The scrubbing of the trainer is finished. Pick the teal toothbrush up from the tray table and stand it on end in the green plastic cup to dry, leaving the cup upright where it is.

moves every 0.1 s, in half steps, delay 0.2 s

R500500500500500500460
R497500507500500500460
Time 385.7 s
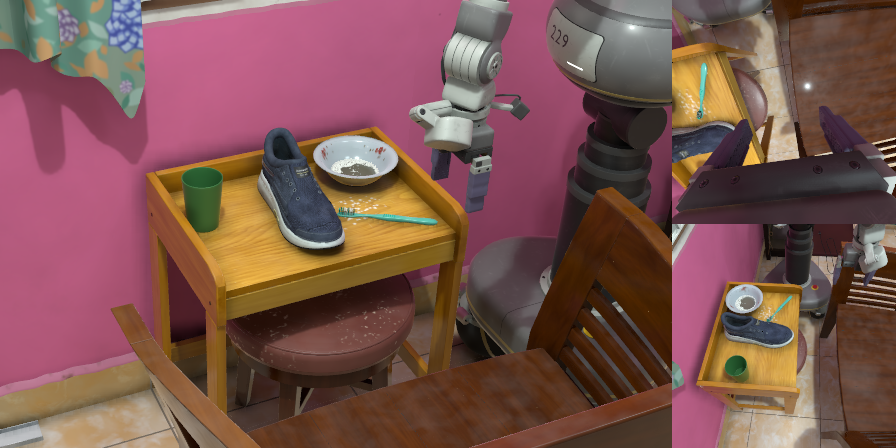C534 R561734626500600500543500410094e585599654

R491500520500502500460
R479500545500506500500
R464500571501510498500
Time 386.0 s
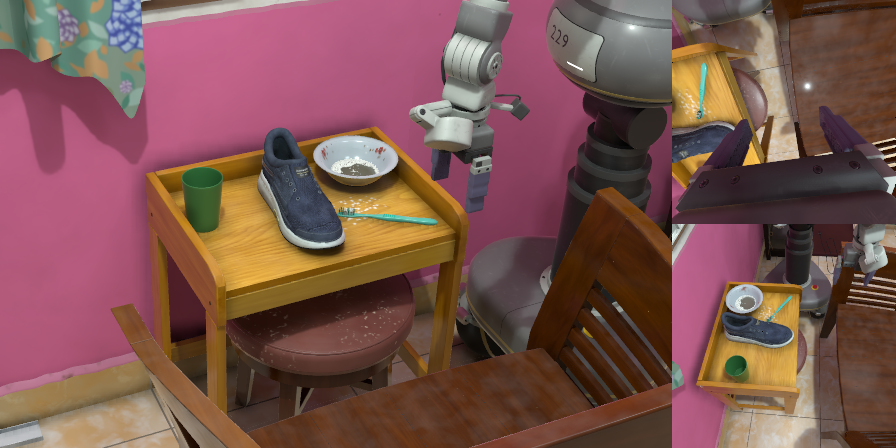C534 R561735626500600500543500410094e585600654

R449502598501514498469
R441504616500518496500
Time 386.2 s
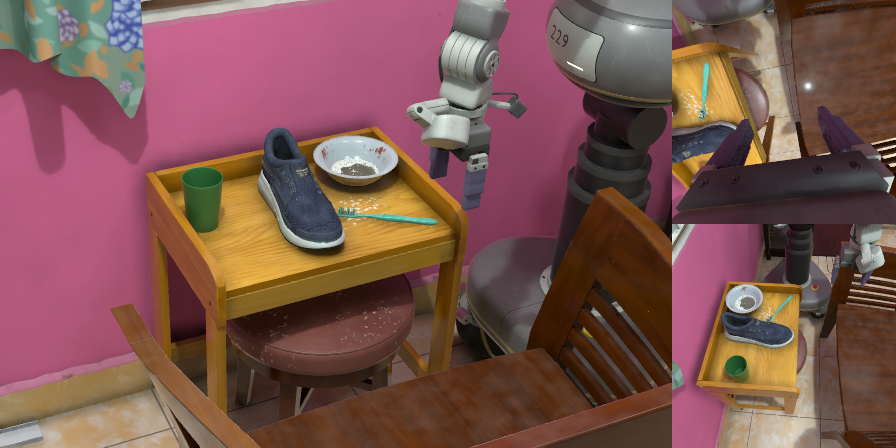C534 R560735629500600500542500409079e583599656

R438506626500524496500
R436508629500528496500
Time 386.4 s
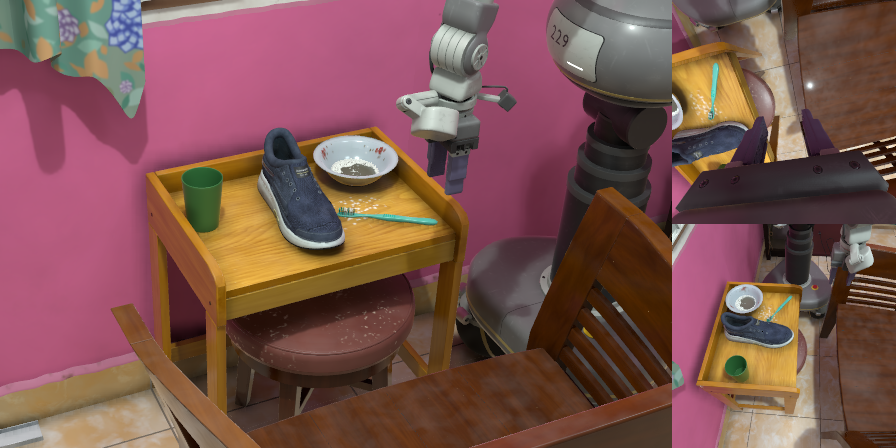C534 R556735636500600500539500408048e580598660

R436510629500532496500
R437512627501536494500
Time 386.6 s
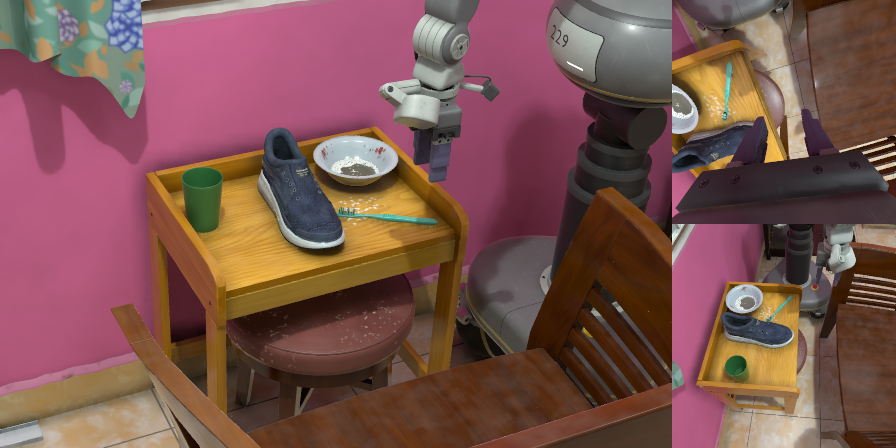C534 R551735646502600500533500406048e574598668

R437516627501540494500
R435522627503544493500
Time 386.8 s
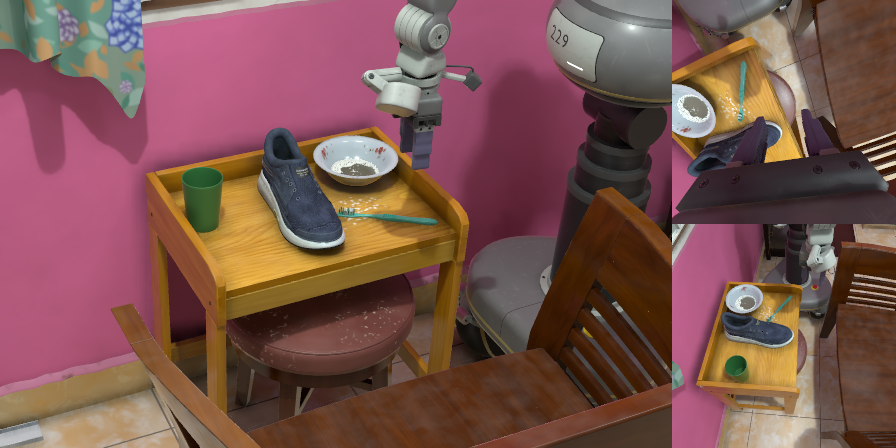C534 R545736657503600500525499403048e569599676

R441530614503542495500
R453538595503536495500
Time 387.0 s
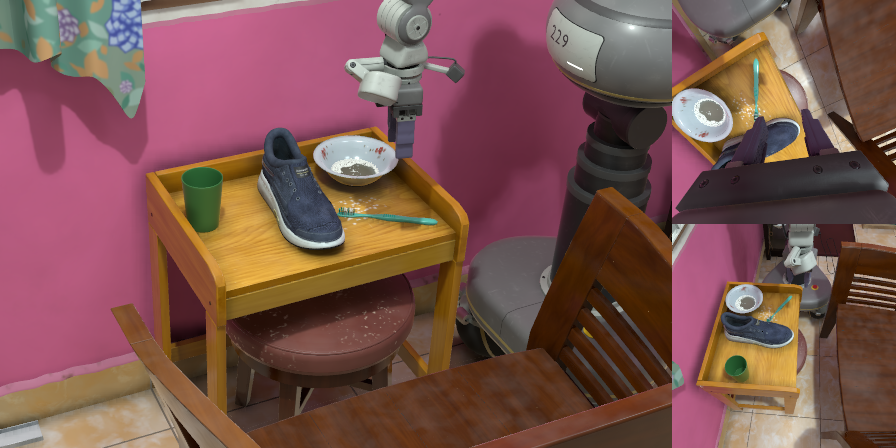C534 R540737668505600500514499401048e565600684

R468540567500526496500
R481538540
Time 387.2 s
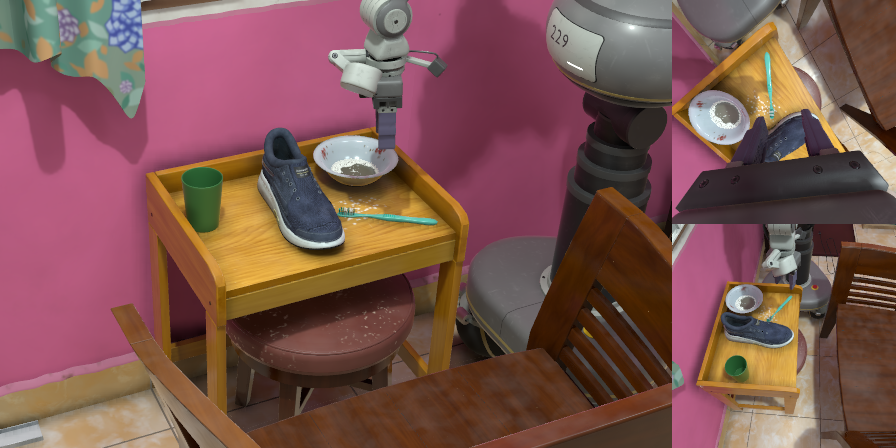C534 R535740678507600500501500400048e561603691

R491528518500506500500
hold
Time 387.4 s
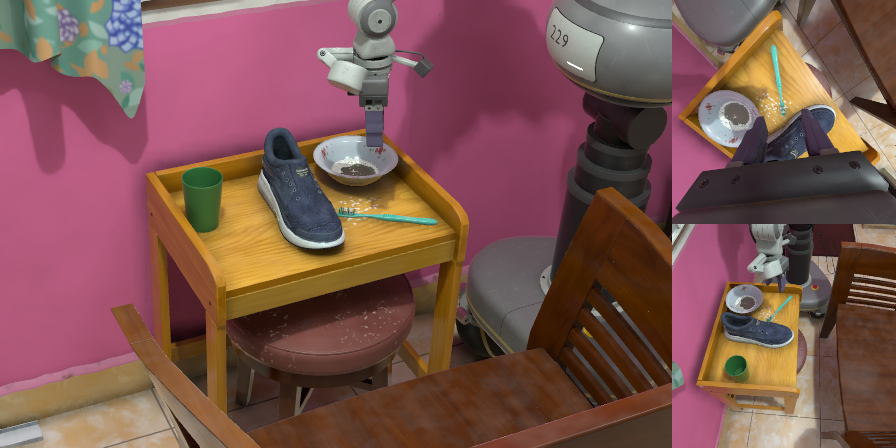C534 R531743685509600499492500400048e558607696

hold
hold
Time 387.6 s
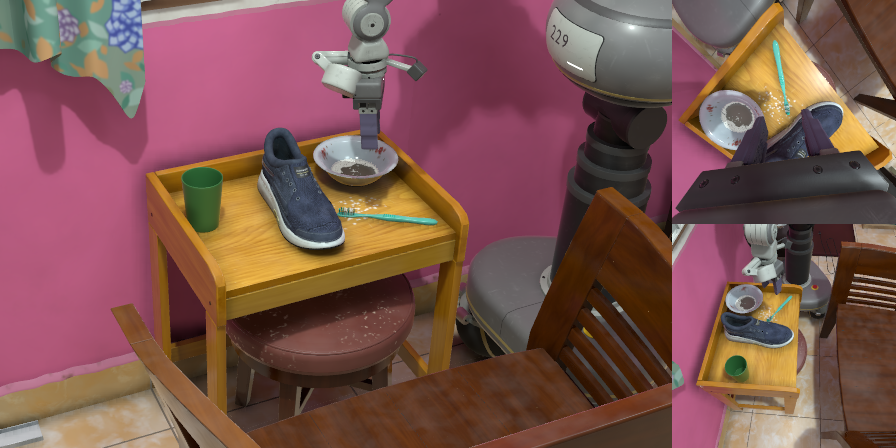C534 R530746687510600499489500401048e557610698

hold
R500502500
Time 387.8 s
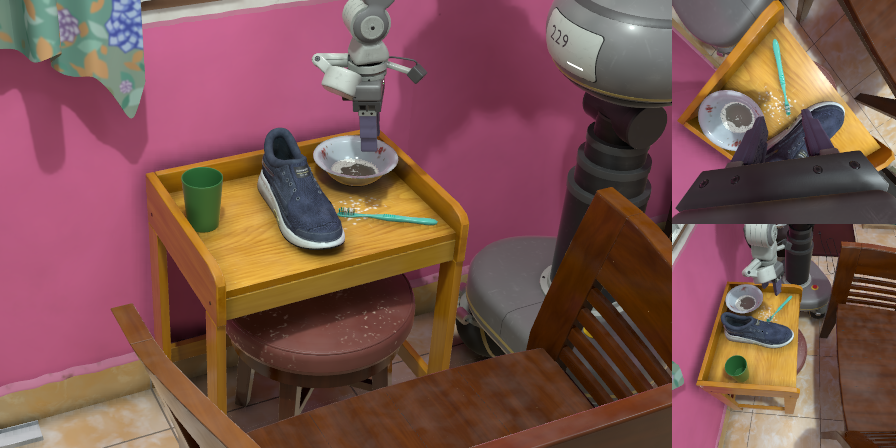C534 R530747687509600499489500401048e557611698

R500514500e499514502
R500528500e498530504
R500546500e499546502
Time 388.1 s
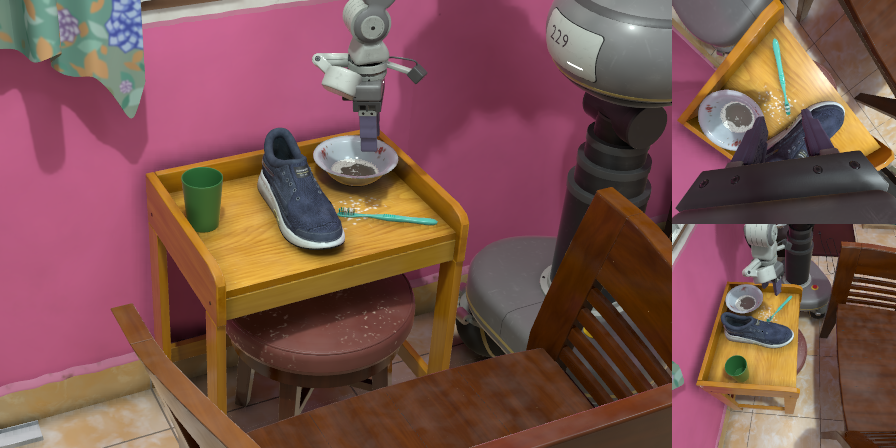C534 R530747687509600499489500401048e557611698

R500558500e497558501
R500556500e498556499
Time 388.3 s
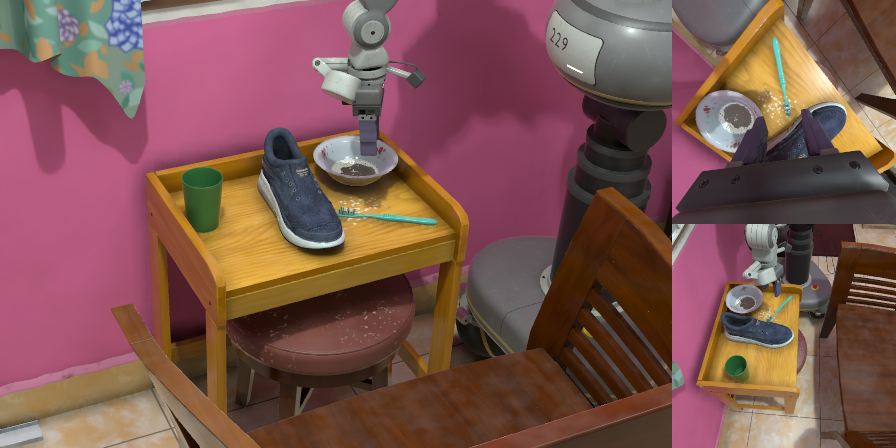C534 R530750687509600499489500401048e557613698

R500550500e500550500
R502548501e500550500
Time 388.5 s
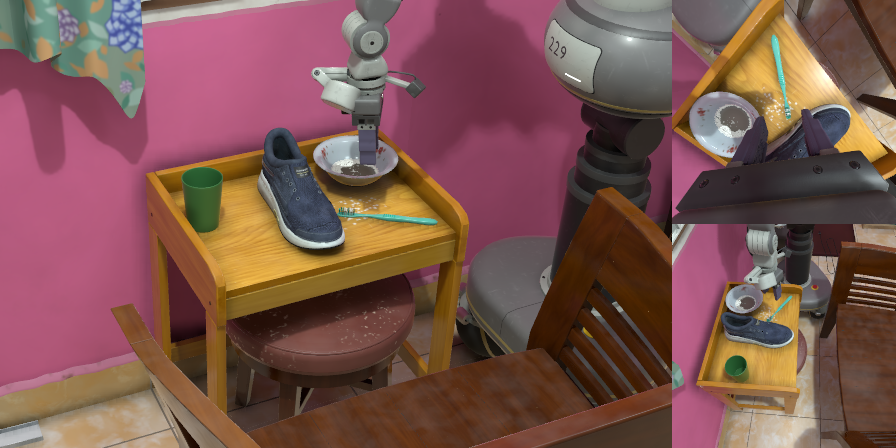C534 R530755687509600499489500401048e557617698

R502550501e500550500
R502550501e500550500
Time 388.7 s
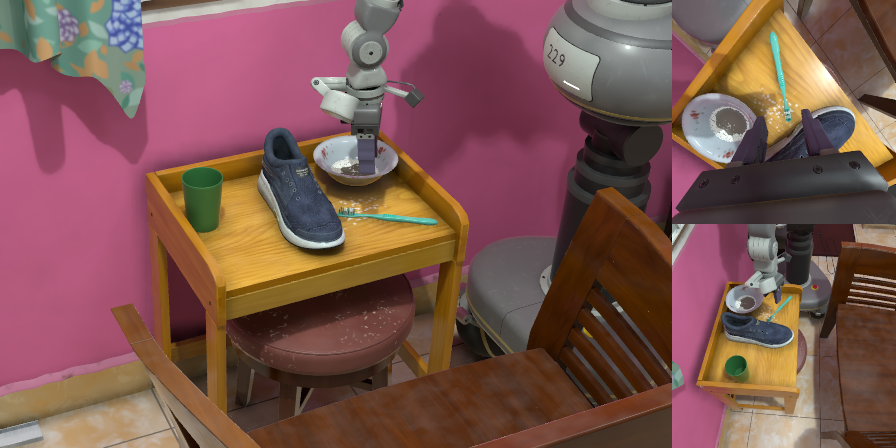C534 R530759687509600499489500401048e557622698

R500548500e500550500
R500550500e500552500
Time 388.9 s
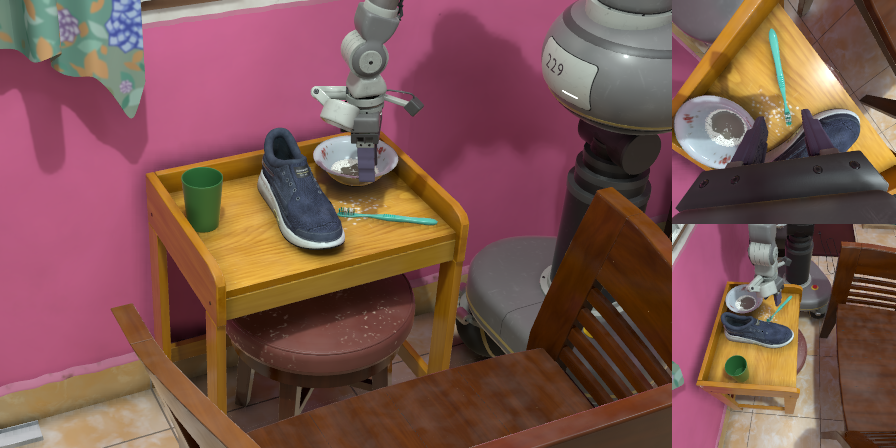C534 R530763687509600499489500401048e557626698

R500550500e500550500
R500546500e500548500
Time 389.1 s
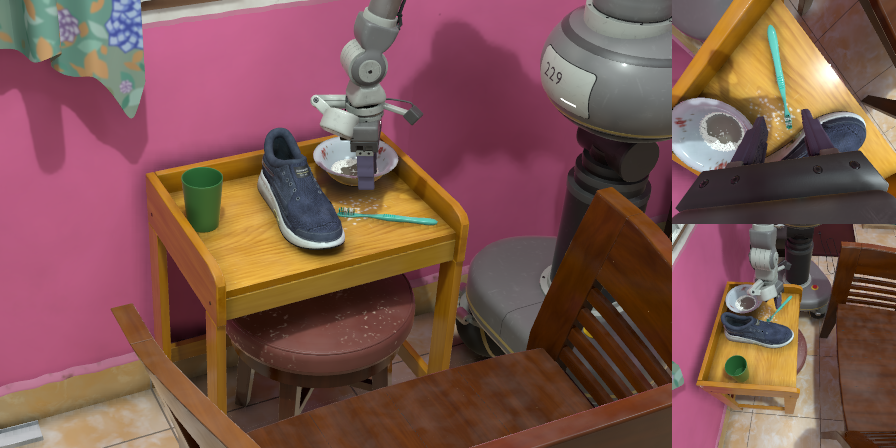C534 R530768687509600499489500401048e557630698

R500548500e500548500
R502546501e500548500
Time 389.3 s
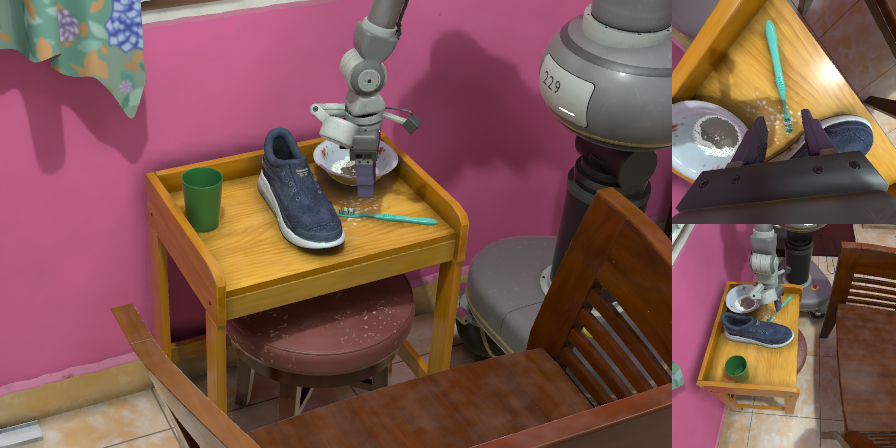C534 R530772687509600499489500401048e557635698

R502542501e502542501
R500526500e504528502
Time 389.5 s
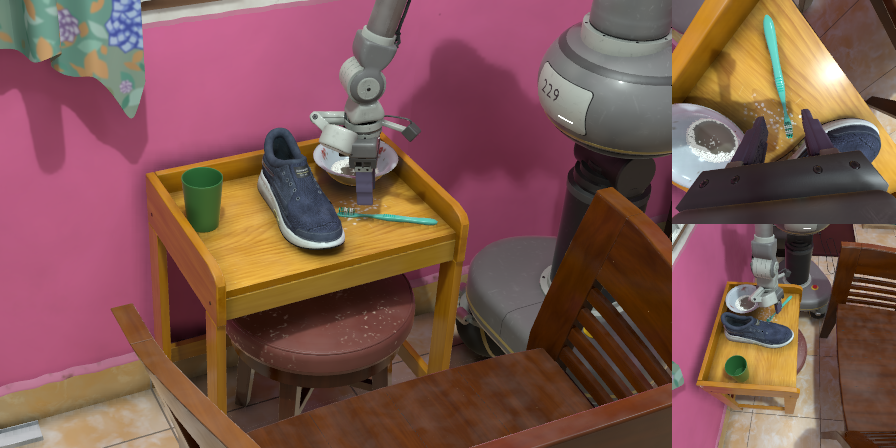C534 R530776687509600499489500401048e557639698

R500512500
hold
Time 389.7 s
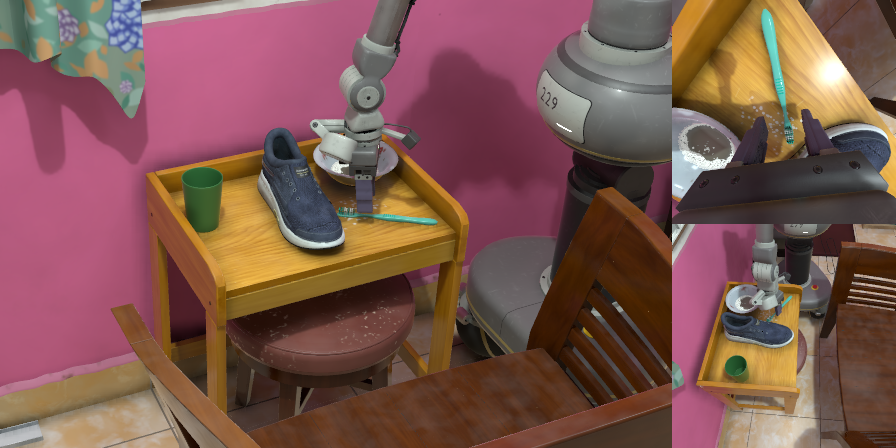C534 R530780687509600499489500401048e557642698

hold
hold
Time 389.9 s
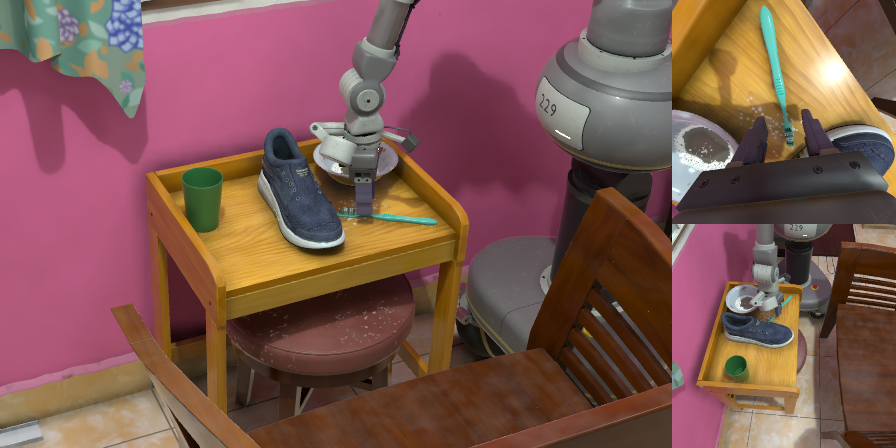C534 R530780687509600499489500401048e557644698

hold
hold
R501508498500500500478
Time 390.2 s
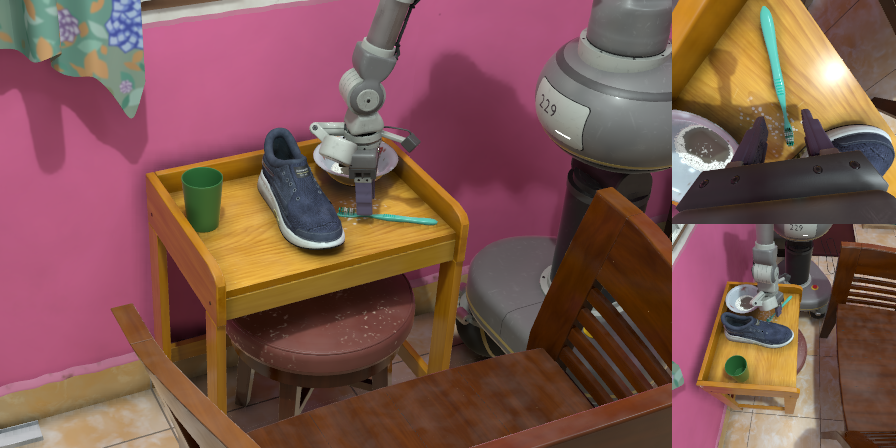C534 R530780687509600499489500401048e557644698

R501516498
R501524498
R499526497
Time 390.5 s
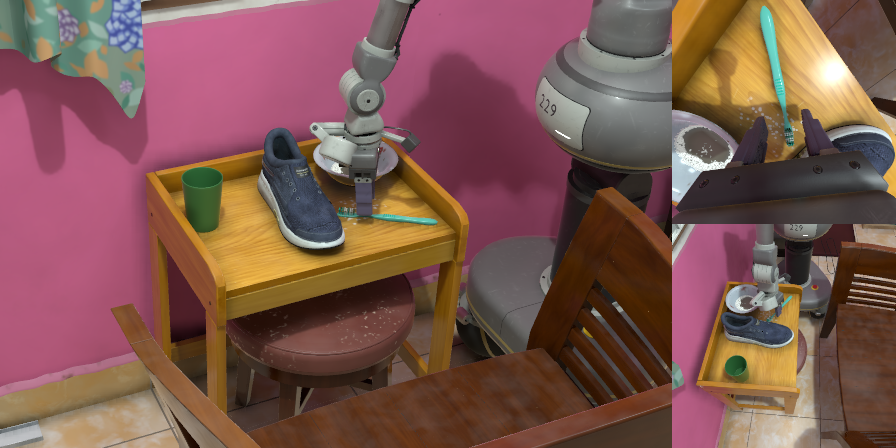C534 R530781687509600499489500401048e557644698

R501524498
R501518498
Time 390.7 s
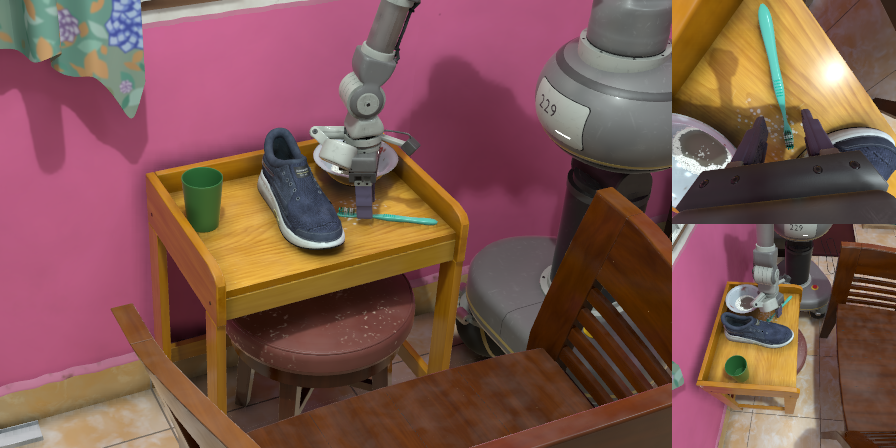C534 R530783687509600499489500401048e557646698

R500510500
hold
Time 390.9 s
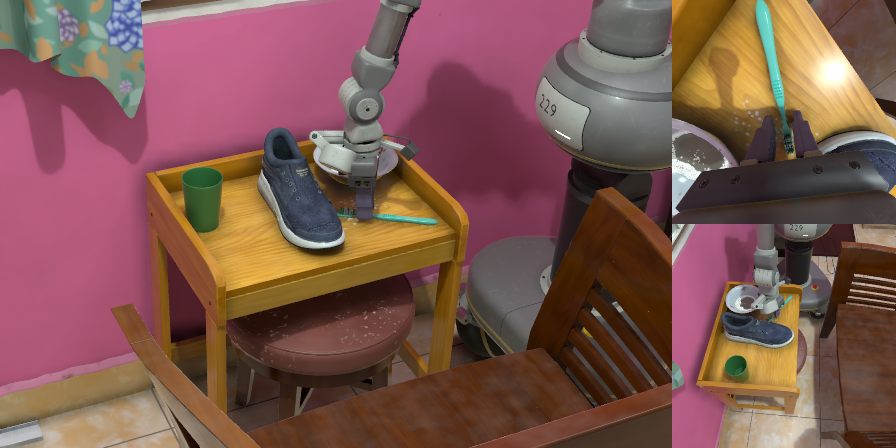C534 R530785687509600499489500401026e556648698

hold
R500500500500498500474
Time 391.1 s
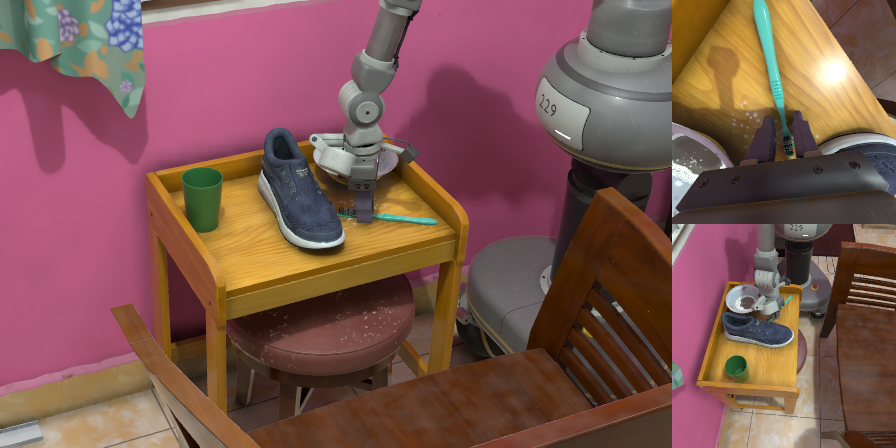C534 R530786687509600499489500401026e556649697

hold
hold
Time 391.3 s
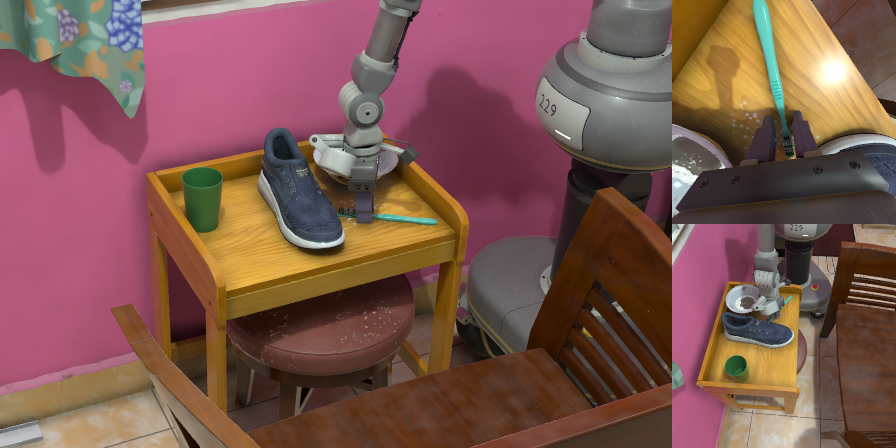C534 R530786687509600499489500401026e556650697

hold
hold
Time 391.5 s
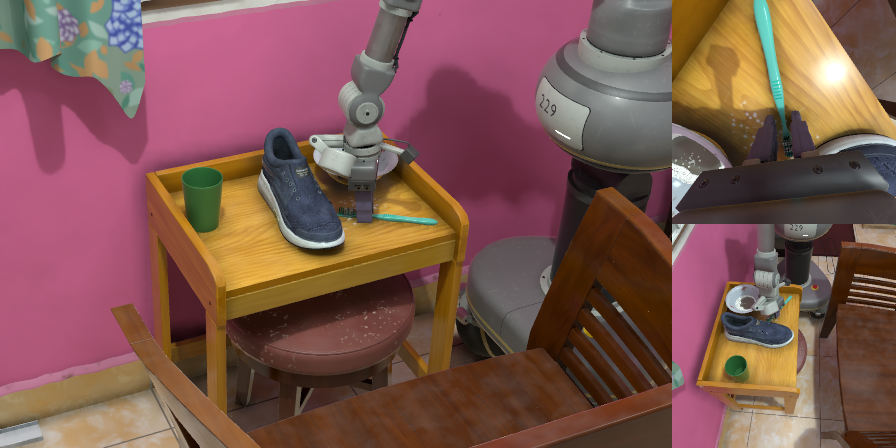C534 R530786687509600499490500401012e556650697

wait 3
R500486500
R500470500
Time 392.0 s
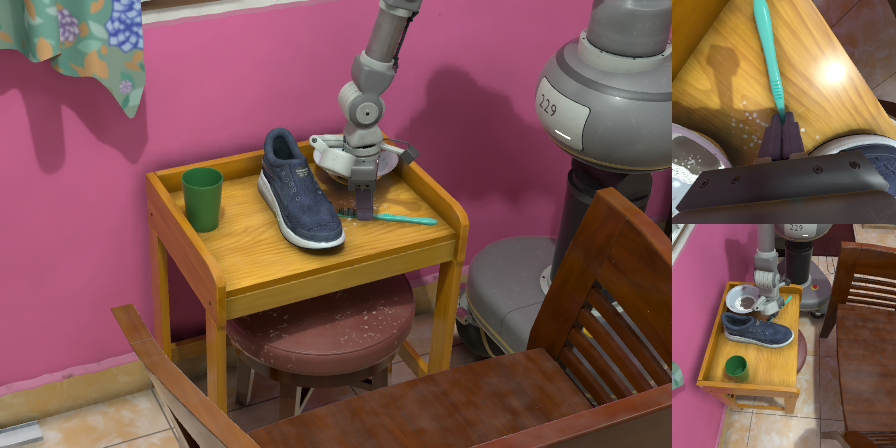C534 R530786687509600499490500401006e556650697

R497440501
R491414500501500503500
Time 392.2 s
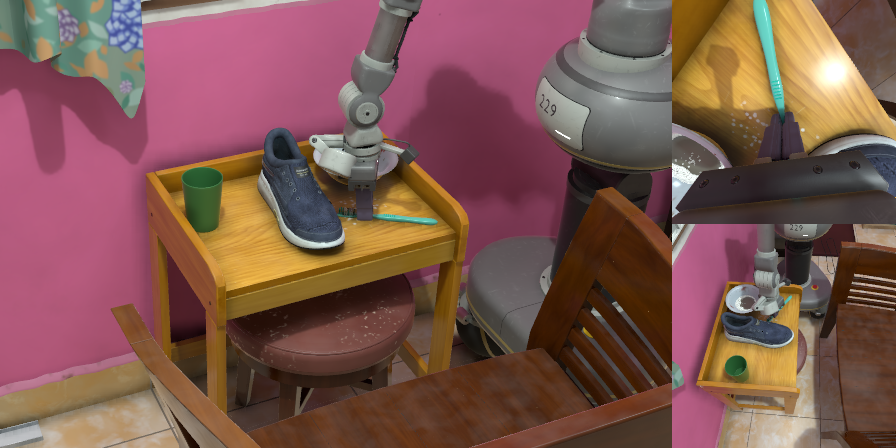C534 R530786687509600499490500401006e556649697

R481392498502500510500
R469380496501500521500
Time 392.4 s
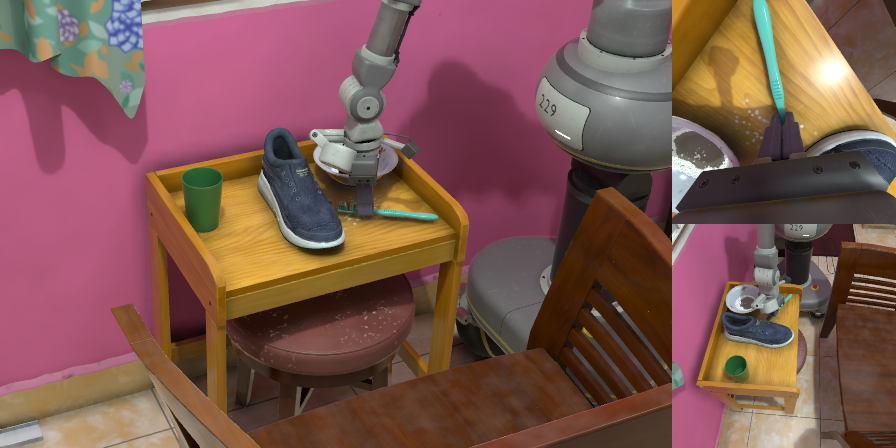C534 R530782687509600499490500401006e557646698

R452378495501498529500
R438380495503498537500
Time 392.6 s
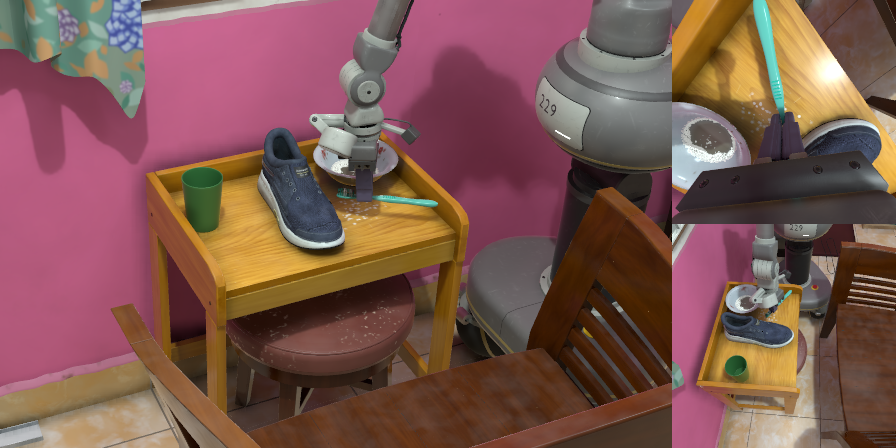C534 R529774687507600499490500401006e559638698

R426392493503498541500
R417402494504498544500
